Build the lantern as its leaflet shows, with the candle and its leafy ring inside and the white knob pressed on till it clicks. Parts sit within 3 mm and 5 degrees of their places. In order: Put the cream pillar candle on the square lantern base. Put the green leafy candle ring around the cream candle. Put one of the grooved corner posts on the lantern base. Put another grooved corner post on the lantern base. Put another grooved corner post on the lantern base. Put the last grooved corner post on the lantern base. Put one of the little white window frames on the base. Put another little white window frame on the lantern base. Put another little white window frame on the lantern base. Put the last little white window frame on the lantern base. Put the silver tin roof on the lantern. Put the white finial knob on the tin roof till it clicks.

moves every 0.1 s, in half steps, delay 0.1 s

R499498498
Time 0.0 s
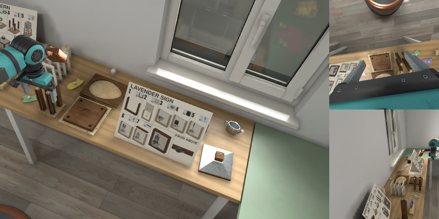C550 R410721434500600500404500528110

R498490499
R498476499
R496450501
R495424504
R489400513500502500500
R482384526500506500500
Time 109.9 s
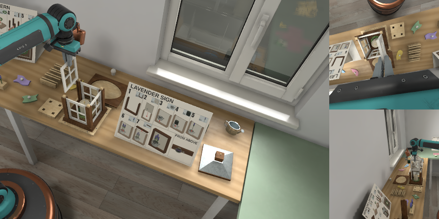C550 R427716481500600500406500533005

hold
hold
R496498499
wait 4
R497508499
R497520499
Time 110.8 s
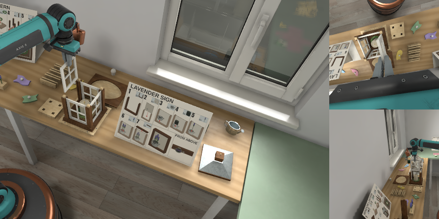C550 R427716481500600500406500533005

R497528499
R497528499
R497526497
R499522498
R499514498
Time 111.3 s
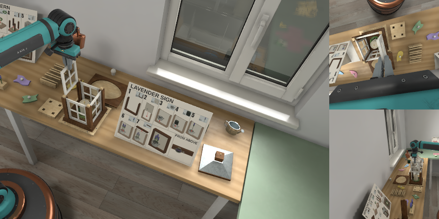C550 R426722481500600500406500533005

hold
hold
hold
R497512499
R497528499
R499552498
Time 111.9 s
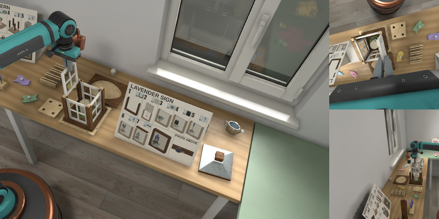C550 R427724481500600500406500533005

R499566498
R499578498
R497582499
R497584499
R499584498
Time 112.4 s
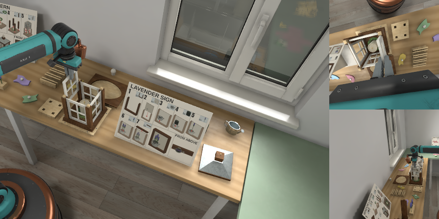C550 R427741481500600500406500533005

R499580498
R499574498
R497558499
R497542499
R497528499
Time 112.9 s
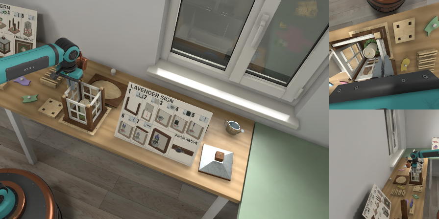C550 R427756481500600500406500533005

R499520498
R499512498
hold
hold
R497500499500500500521
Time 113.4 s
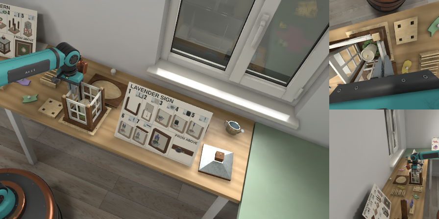C550 R427761481500600500406500533005

hold
hold
R499496498
hold
hold
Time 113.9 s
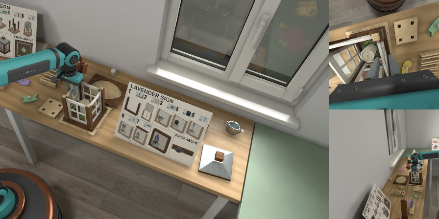C550 R427761481500600500406500533026

hold
R497482499
R499462498
R505430496
R516410492
R545412484
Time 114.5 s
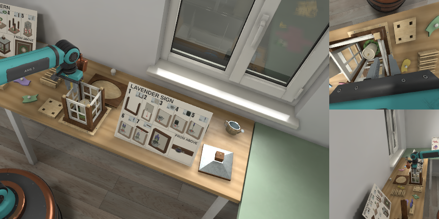C550 R427754481500600500406500533026

R578428474500498500540
R614456464500498500540
R635476457500496500538
R646488452
R648490451499496498500
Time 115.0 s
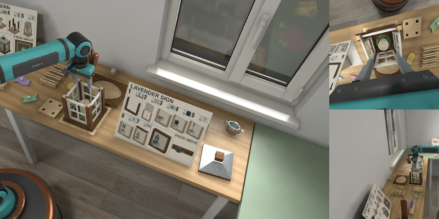C550 R448742475499600501405499532068

R648492451
R648492451499496498500
R650492449
R651492452499496498500
R650492451
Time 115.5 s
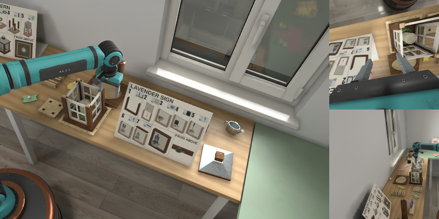C550 R476740466499600501405499530068

R648492452497496499500
R648492451498496499500
R648492452
R650490450499496498500
R648490452
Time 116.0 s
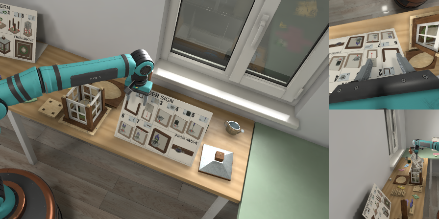C550 R512739455499600500404499527068

R649490452499496498500
R645492454
R637492455499496498500
R620494460
R591494468
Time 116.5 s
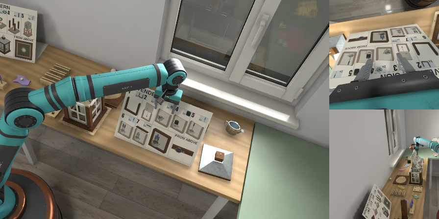C550 R541737446500600500403499525068

R561494479
R533494490
hold
hold
hold
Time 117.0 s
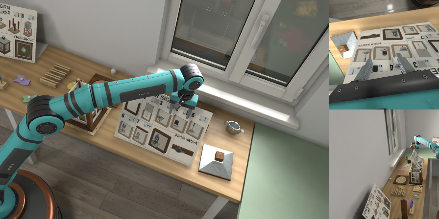C550 R554737441500600500403500524068

R498498499
B500499500
B500493500
B499482500
B498469500
B497457500
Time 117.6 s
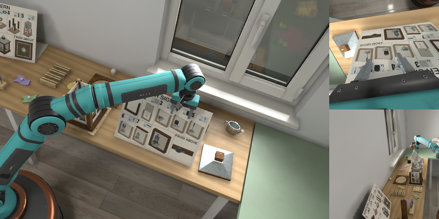C550 R557736441500600500403500524068

B496448499
B496441499
B495437499
B495435499
B496437499
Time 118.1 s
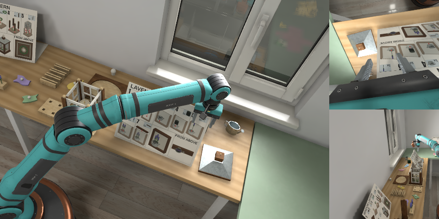C550 R586737429500600500403500524068

B497441499
B497449500
B497459500
B497471499
B499483499
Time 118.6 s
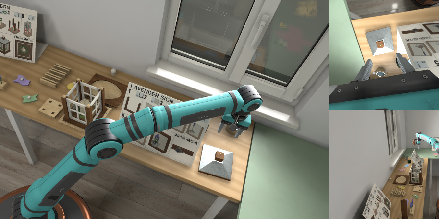C550 R610737421500600500403500525068

hold
hold
hold
hold
hold
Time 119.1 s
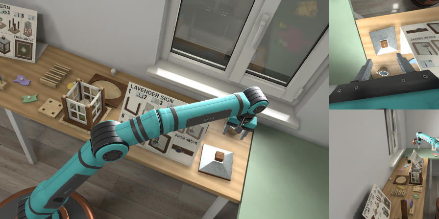C550 R614737419500600500403500525068

hold
hold
R496512501
R495534503
R493566506500498500500
R493592506
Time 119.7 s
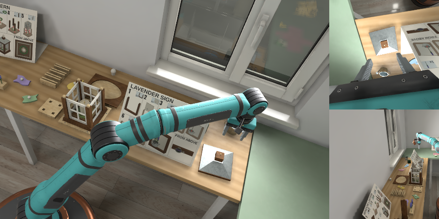C550 R614739419500600500403500525068

R495608503
R496610501
R496590501
R496564499
R496532499
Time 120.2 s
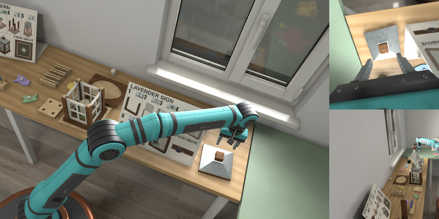C550 R613761420500600500403500524068

hold
hold
hold
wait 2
R500510500
R500528500
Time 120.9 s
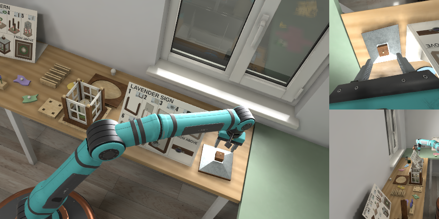C550 R613766420500600500403500524068

R502552500
R502570500
R501578498
R500576498
R498562499
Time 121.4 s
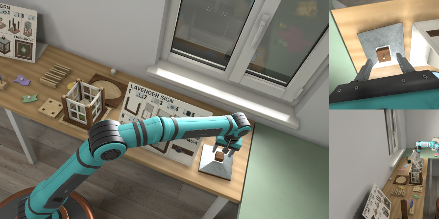C550 R614780420500600500403500524068

R498544499
R498524500
hold
hold
R498496499
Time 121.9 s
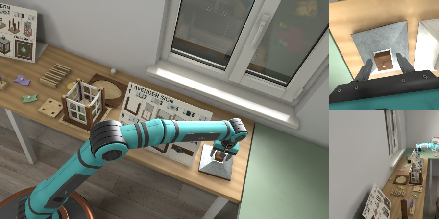C550 R614787420500600500403500524068

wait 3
R498496499500500500460
R498496499500500500460
R498496499500500500460
R498496499500500500460
hold
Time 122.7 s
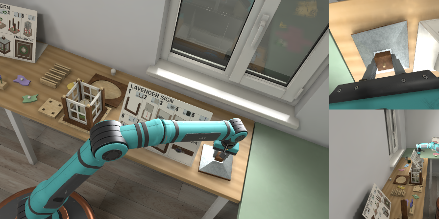C550 R614787420500600500403500524040

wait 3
R500480500
R500458500
R498420499
R496386499
R498358499
R498342499
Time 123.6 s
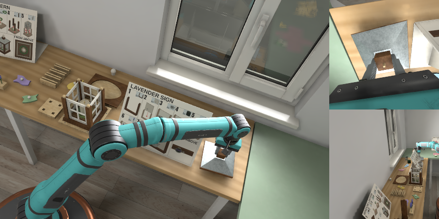C550 R614776420500600500403500524040

R498336499
R498334499
R498334499
R496336499
R488336501500498500500
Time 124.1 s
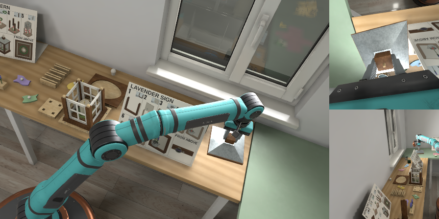C550 R614742420500600500403500524040

R475344506500494500500
R442364516500488500500
R410394527500480500500
R375432537500472500500
R355464542500468500500
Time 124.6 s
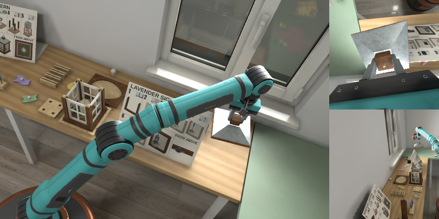C550 R606712423500600500402500518040

R347488547500466500500
R343498547500464500500
R343500547500464500500
R343500547502464500500
R344500548502464500500
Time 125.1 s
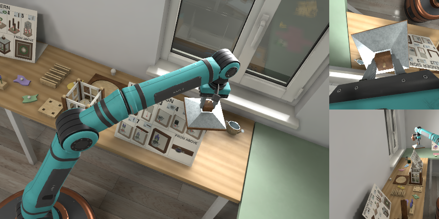C550 R575709433500600499400500492040

R342500548502464500500
R342500548500466500500
R342500548500466500500
R344500547500464500500
R343502546501464503500
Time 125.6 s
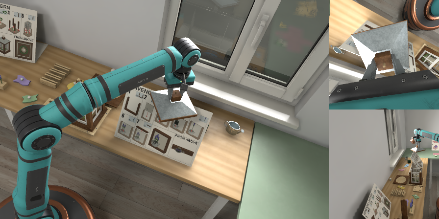C550 R538710445501600500407501464040

R344500547501464503500
R343500548501466503500
R345500549500464500500
R344500549500464500500
R344500549502464501500
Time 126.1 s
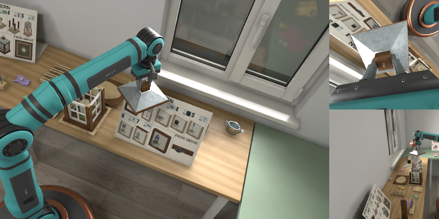C550 R505711455501600499420500440040

R342500548502466501500
R343500548502466501500
R344500549501464501500
R344502549500464503500
R343502549500464503500
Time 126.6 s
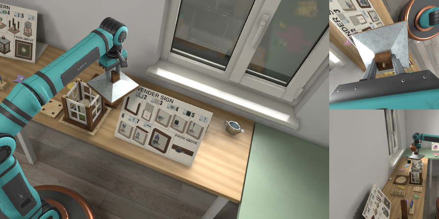C550 R472712466501600500438501421040

R344504548501464502500
R347508548501466502500
R365526542501468502500
R386550536501474502500
R423578524501482502500
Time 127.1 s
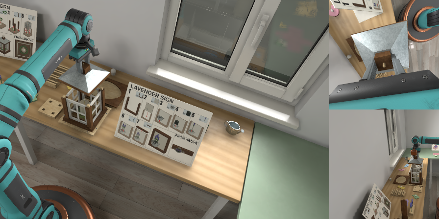C550 R442715475501600500458500409040

R454588515501490502500
R479580508
R492560503
R497532499
hold
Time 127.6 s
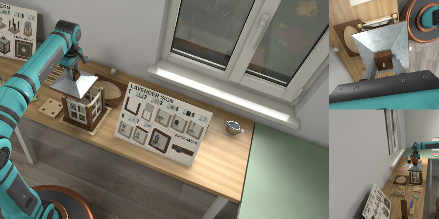C550 R432733479500600500466500406040

R499500498
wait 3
R501496497
hold
R503496497
hold
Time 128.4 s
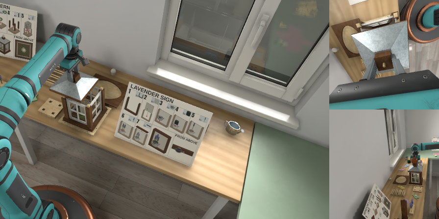C550 R432734478500600500466500406040

hold
hold
R511500494
R524504491
R541510485
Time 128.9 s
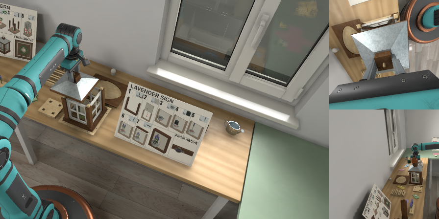C550 R433734478500600500466500406040

R547512483
R541514483
R528512488
R514512493
R505512496
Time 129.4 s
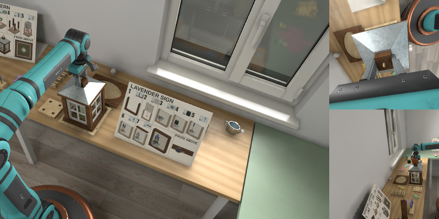C550 R441737475500600500466500406040

R501514497
R499514498
R499514498
R499512498
R499508498
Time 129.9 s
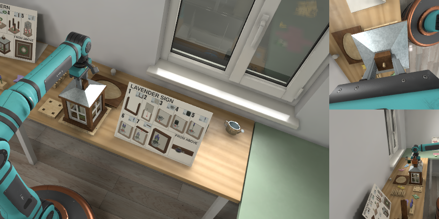C550 R441741475500600500466500406040

hold
hold
hold
R499498498500500500521
hold
hold
